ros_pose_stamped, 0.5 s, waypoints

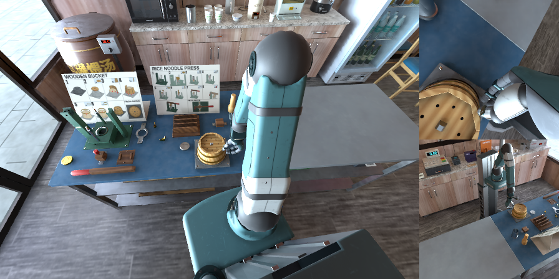R 389 -77 109, 25 55 -80, -32 -73 -60, 8, tips 14 34 125, 21 57 125, 4 57 125. Base. Head -19 56. Camera 8 149 835, 53 -19 -83, -33 -94 0
pose: {position: {x: 0.3895, y: -0.0769, z: 0.1087}, orientation: {x: -0.928, y: 0.194, z: -0.071, w: 0.310}}
gripper: {position: 0.0083}
thumb: {thumb_x: 0.0143, thumb_y: 0.0338, thumb_z: 0.1247}
index: {index_x: 0.0210, index_y: 0.0571, index_z: 0.1255}
middle: {middle_x: 0.0041, middle_y: 0.0572, middle_z: 0.1250}
base: {forward: 0.0000, left: 0.0000, turn_left: 0.000}
head: {pan: -0.337, tilt: 0.970}

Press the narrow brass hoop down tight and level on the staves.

pose: {position: {x: 0.3886, y: -0.0787, z: 0.1019}, orientation: {x: -0.927, y: 0.201, z: -0.069, w: 0.310}}
gripper: {position: 0.0000}
thumb: {thumb_x: 0.0154, thumb_y: 0.0391, thumb_z: 0.1241}
index: {index_x: 0.0210, index_y: 0.0569, index_z: 0.1255}
middle: {middle_x: 0.0041, middle_y: 0.0570, middle_z: 0.1250}
head: {pan: -0.336, tilt: 0.971}
